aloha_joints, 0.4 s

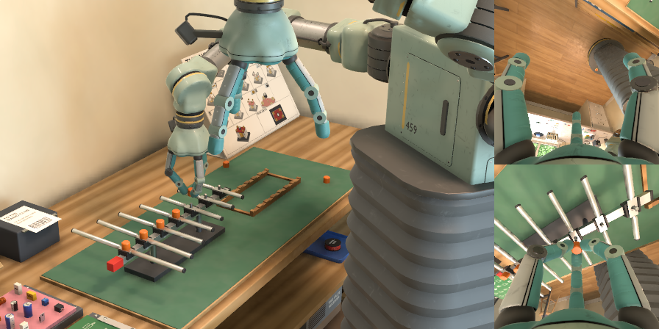R joints 87 74 -102 112 -124 91 36, 403 -415 141, 0 0 -100, -91 42 0, 12, tips 0 -14 146, 13 7 147, -12 7 146. L joints 132 29 -108 67 -109 136 -104, 526 227 535, 0 0 -100, 0 -100 0, 142, tips 0 82 147, 71 -41 147, -71 -41 147. Torso joints 486. Base. Camera 911 1122 906, -35 -85 -40, -92 38 1
[2.300, 0.498, -1.891, 1.169, -1.898, 2.373, -1.810, 1.00, 0.000, 0.082, 0.147, 0.071, -0.041, 0.147, -0.071, -0.041, 0.147, 1.515, 1.287, -1.778, 1.950, -2.160, 1.594, 0.635, 0.09, 0.000, -0.014, 0.146, 0.013, 0.007, 0.147, -0.012, 0.007, 0.146, 0.486, 0.000, 0.000, 0.000]

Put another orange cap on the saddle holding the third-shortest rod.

[2.299, 0.498, -1.891, 1.167, -1.899, 2.373, -1.811, 1.00, 0.000, 0.082, 0.147, 0.071, -0.041, 0.147, -0.071, -0.041, 0.147, 1.508, 1.282, -1.777, 1.945, -2.159, 1.585, 0.637, 0.00, 0.000, -0.008, 0.143, 0.003, 0.002, 0.141, -0.004, 0.002, 0.142, 0.486, 0.000, 0.000, 0.000]
